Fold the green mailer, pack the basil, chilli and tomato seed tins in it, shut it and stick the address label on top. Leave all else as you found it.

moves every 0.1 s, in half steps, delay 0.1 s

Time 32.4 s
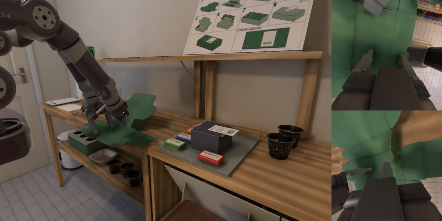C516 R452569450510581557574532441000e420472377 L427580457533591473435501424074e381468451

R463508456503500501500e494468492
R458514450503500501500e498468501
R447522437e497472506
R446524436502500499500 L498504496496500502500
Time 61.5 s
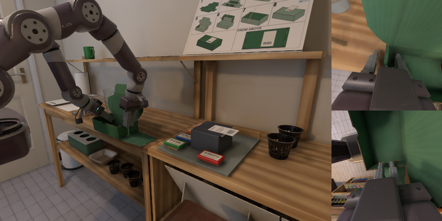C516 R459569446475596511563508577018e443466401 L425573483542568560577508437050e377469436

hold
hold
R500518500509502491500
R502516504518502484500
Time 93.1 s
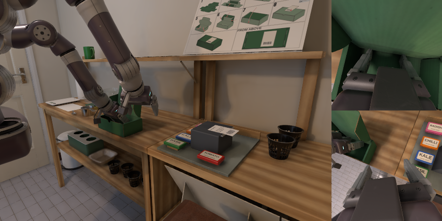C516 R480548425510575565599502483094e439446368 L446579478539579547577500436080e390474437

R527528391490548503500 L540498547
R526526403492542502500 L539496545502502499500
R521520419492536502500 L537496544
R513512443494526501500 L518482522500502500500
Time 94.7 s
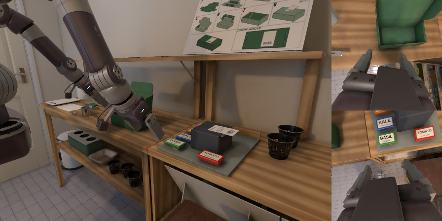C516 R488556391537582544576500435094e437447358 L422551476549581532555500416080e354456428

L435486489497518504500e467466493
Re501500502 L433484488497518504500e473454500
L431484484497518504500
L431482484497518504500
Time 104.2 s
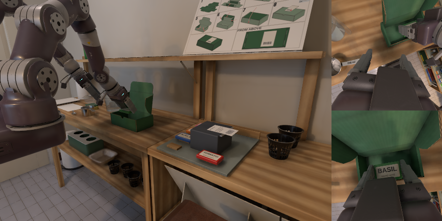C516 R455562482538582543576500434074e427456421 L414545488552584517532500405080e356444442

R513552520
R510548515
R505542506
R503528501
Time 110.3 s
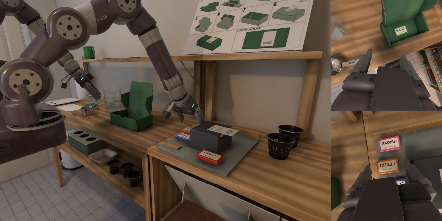C516 R530565441538582544576500435094e472461397 L414545488552584517532500405080e357444442

hold
R505520509
R511544517
R511550517
R508542511
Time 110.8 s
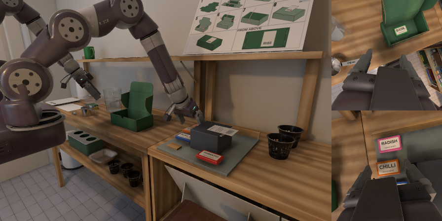C516 R531570443538582543576500434094e475466398 L414545487552584517532500405080e357444442

R505522504
hold
hold
hold
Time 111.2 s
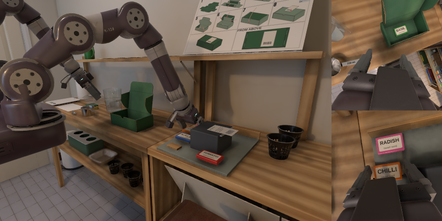C516 R533576445538582543576500435094e477471400 L414545487552584517532500405080e357444442

R498498501500500500476
hold
hold
hold
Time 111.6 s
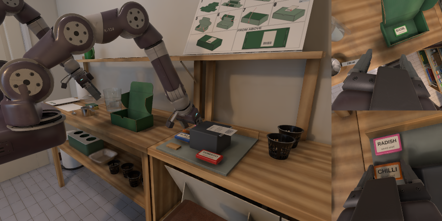C516 R533576445538582543575500434074e477471400 L415545487552584517532500405080e357444442

hold
R494498501500500500494
R494494501
R493476499
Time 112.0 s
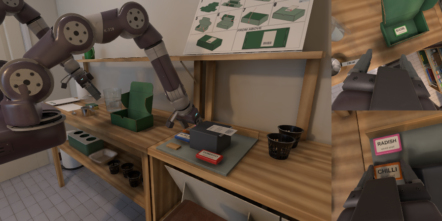C516 R533576445538582543575499434074e477471400 L415545487552584517532500405080e357444442

R487452496
R467430484
R444424471
R418428464
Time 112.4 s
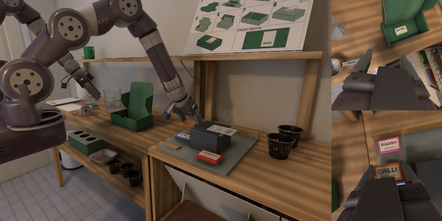C516 R529565442538582543575499434074e473463398 L414545488552584517532500405080e357444442

R398440470
R385460497
R381478524
R400494537
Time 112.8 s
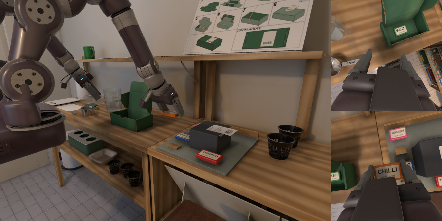C516 R507553439539581543575499434074e456449392 L414545487552584517532500405080e357444442

R420500537
R431504536
R432504538501498502500
R430502539
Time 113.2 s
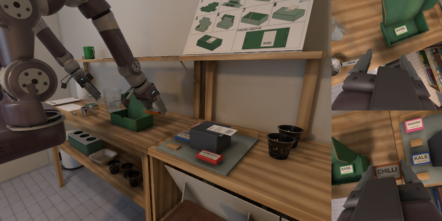C516 R493553446538582543575499434074e442450392 L414545488552584517532500405080e357444442

R432502538
R435502541
R429502558
R416504578
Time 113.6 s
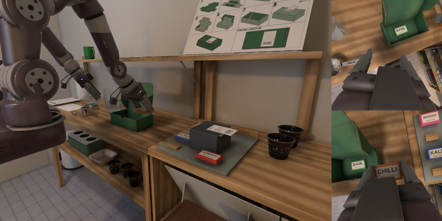C516 R477554456538582543575500434074e437448398 L414545488552584517532500405080e357444442

R414506586
R417506588
R433504578
R447502562
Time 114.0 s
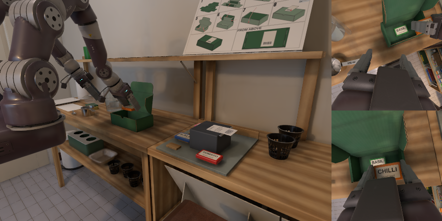C516 R459556475538582543575499434074e430449413 L414545488552584517532500405080e357444442

R467500535
R487498514502498499500
hold
R501498497
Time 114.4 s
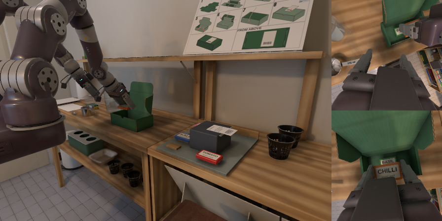C516 R453556481538582543576500435074e425451419 L414545488552584517532500405080e357444442

hold
R499500498
R508518507
R518542518
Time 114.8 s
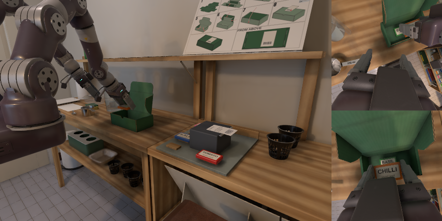C516 R454557482538582544576500435074e425451419 L414545488552584517532500405080e357444442

R523556522
R523560522
R516554514
R507546505
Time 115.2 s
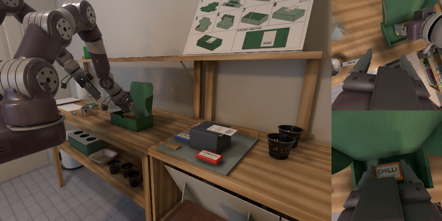C516 R459570486538582543576499435074e429461426 L414545488552584517532500405080e357444442

R502528499
hold
hold
hold
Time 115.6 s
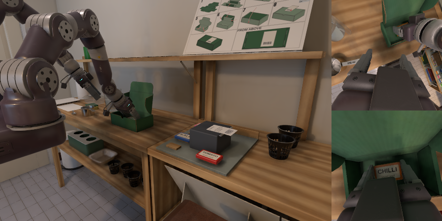C516 R459575487538582544576500435074e430467429 L414545488552584517532500405080e357444442

hold
hold
R502498499
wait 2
R501498497500500500520
hold
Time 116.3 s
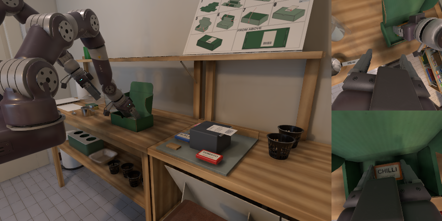C516 R459575487538582544576500435074e430467429 L414545488552584517532500405080e357444442

hold
hold
R499496498
R497472495
R494438489
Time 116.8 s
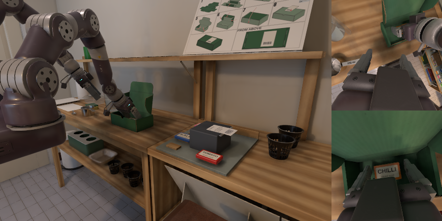C516 R459575487538582543576500435094e430467429 L414545488552584517532500405080e357444442

R496416462
R500412430
R524432408
R553458398
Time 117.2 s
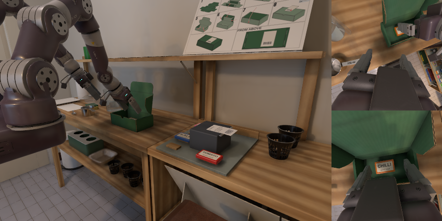C516 R459561481538582544576500435094e429452418 L414545488552584517531500405080e357444442

R574480396
R584492397
R582498403500502500500
R577502406501502497500
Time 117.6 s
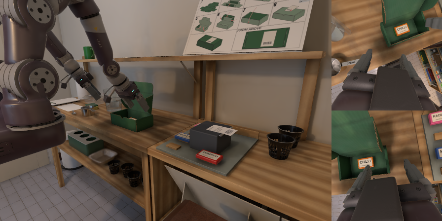C516 R473552458537581544576500435094e435446400 L414545488552584517531500405080e357444442

R575506402502502495500
R578508398504502495500e544500459 Le499500498
R580510395504502495500
R582510394504502495500
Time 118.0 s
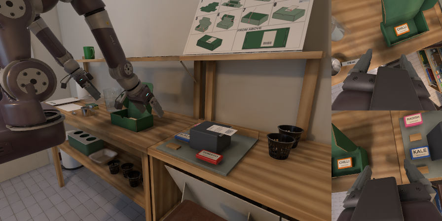C516 R490553437539579547576500435094e442447388 L414545487552584517532500405080e357444442

R580510395504502495500
R580508395503502494500
R581508397505502493500
R580508395506502495500
